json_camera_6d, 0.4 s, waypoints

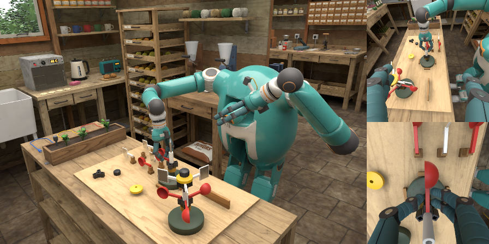R -85 157 1245, 12 94 33, 68 -32 66, 12, tips 0 -16 146, 12 14 147, -12 13 147. L 168 -21 956, -59 42 69, 70 -18 70, 126, tips 0 75 145, 12 -74 147, -12 -74 147. Base. Camera 715, -3 -93 -36
{"right": {"position": [-0.085, 0.157, 1.245], "rotation": [-0.722, -0.142, 0.677, 0.681, -0.319, 0.659], "gripper": 0.012, "thumb": [0.000, -0.016, 0.146], "index": [0.012, 0.014, 0.147], "middle": [-0.012, 0.013, 0.147]}, "left": {"position": [0.168, -0.021, 0.956], "rotation": [-0.417, -0.889, 0.188, 0.696, -0.179, 0.696], "gripper": 0.126, "thumb": [0.000, 0.075, 0.145], "index": [0.012, -0.074, 0.147], "middle": [-0.012, -0.074, 0.147]}, "base": [0.000, 0.000, 0.000]}

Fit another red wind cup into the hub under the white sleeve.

{"right": {"position": [-0.085, 0.154, 1.244], "rotation": [-0.722, -0.141, 0.677, 0.681, -0.319, 0.660], "gripper": 0.024, "thumb": [0.000, -0.021, 0.146], "index": [0.012, 0.019, 0.147], "middle": [-0.012, 0.020, 0.147]}, "left": {"position": [0.168, -0.021, 0.956], "rotation": [-0.416, -0.889, 0.190, 0.695, -0.177, 0.697], "gripper": 0.126, "thumb": [0.000, 0.075, 0.145], "index": [0.012, -0.074, 0.147], "middle": [-0.012, -0.074, 0.147]}, "base": [0.000, 0.000, 0.000]}
